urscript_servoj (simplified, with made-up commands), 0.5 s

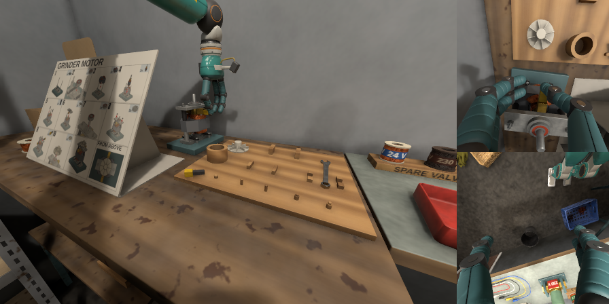R joints 78 111 -53 131 113 -88 -47, 304 -358 195, 0 0 -100, 0 100 0, 126, tips 0 -75 146, 12 74 147, -12 74 147. L joints 112 81 -114 75 -65 73 -153, 520 467 127, 3 0 -100, -95 -32 -3, 22, tips 0 20 145, 12 -19 147, -12 -19 147. Torso joints 471. Base. Head 44 23. Camera 174 64 199, 66 65 -38, 70 -71 0
right: servoj([1.3674, 1.9303, -0.9285, 2.2892, 1.9706, -1.5404, -0.8159])
right: rq_move(0)
right: set_thumb([0.000, -0.075, 0.146])
right: set_index([0.012, 0.074, 0.147])
right: set_middle([-0.012, 0.074, 0.147])
left: servoj([1.9478, 1.4101, -1.9816, 1.3033, -1.1294, 1.2798, -2.6665])
left: rq_move(210)
left: set_thumb([0.000, 0.020, 0.145])
left: set_index([0.012, -0.019, 0.147])
left: set_middle([-0.012, -0.019, 0.147])
set_torso([0.471])
set_base([0.000, 0.000, 0.0000])
set_head([0.7752, 0.3950])

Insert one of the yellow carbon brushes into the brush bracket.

right: servoj([1.3671, 1.9310, -0.9287, 2.2890, 1.9706, -1.5399, -0.8169])
left: servoj([1.9497, 1.4012, -1.9784, 1.3108, -1.1336, 1.2800, -2.6468])
left: rq_move(211)
set_base([0.000, 0.000, 0.0006])
